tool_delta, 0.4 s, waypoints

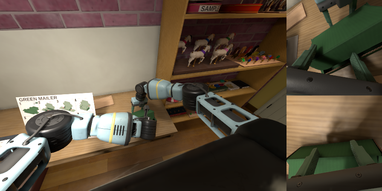R -45 574 472, -19 98 -8, 88 21 42, 70. L -42 508 335, -29 71 64, 85 50 -17, 76. Base. Camera 634, 0 67 75, 100 0 0

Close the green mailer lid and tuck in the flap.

R499500501500499500500 L500501508499499499499 B500500500
